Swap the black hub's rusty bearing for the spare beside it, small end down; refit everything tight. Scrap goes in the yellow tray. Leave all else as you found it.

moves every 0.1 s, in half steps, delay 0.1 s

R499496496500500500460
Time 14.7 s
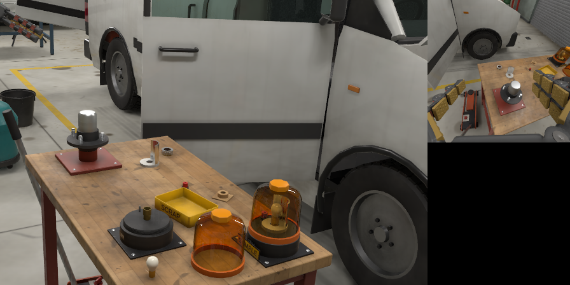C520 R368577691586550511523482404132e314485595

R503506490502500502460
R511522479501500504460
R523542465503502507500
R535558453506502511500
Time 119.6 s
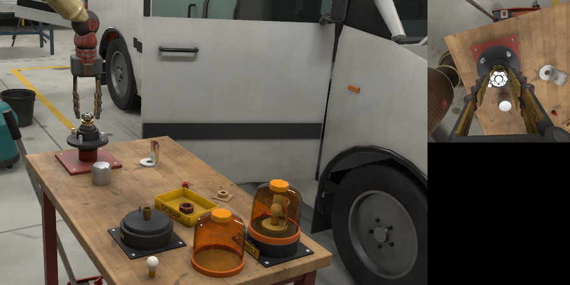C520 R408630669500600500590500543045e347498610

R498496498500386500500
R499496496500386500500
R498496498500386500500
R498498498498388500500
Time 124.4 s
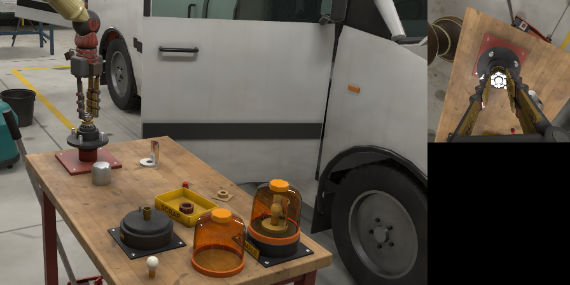C520 R408630670499600500565501576031e347498610

R501496494500614498500
R501498494500612498514
R501498494500594498500
R499496494500570498500
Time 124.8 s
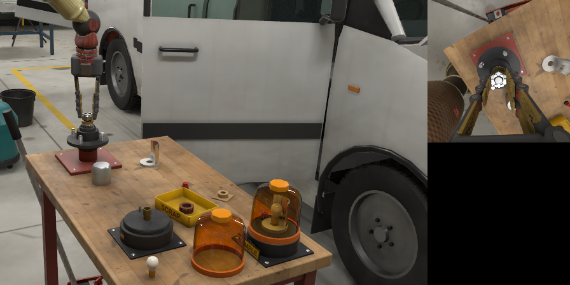C520 R408630670499600500600501503031e347498610

R499496494500538498500
R499496494500514498500
hold
hold
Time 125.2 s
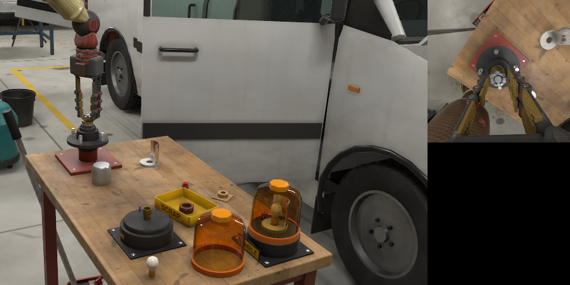C520 R408630669500600500595500470043e347498609

hold
hold
hold
R499498496500454500500
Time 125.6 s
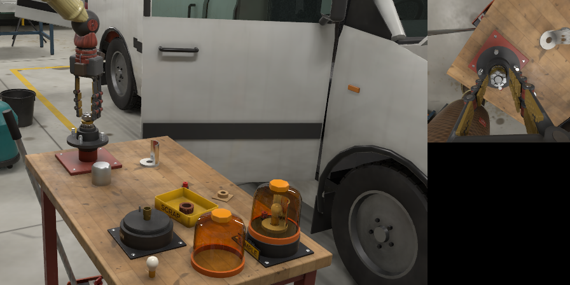C520 R408630669500600500595500470045e347498610

R499498496498408500500
R498496498498388500500
R498496498500386500500
R498496498500386500500
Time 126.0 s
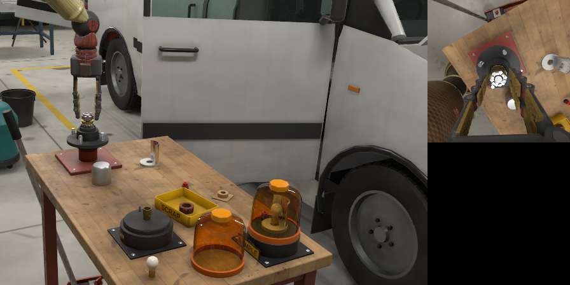C520 R408630669500600500597500523045e347498610

R499496496500386500500
R498496498500386500500
R498498498500386500500
R498498498500386498500
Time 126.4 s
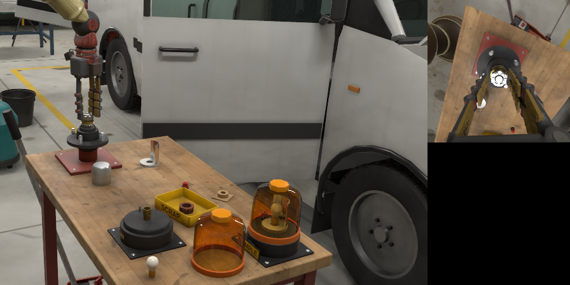C520 R408630669500600500548500588045e347498610

R498496498498386498500
R498496498498386500500
R498496498498386500500
R501498496500386500500
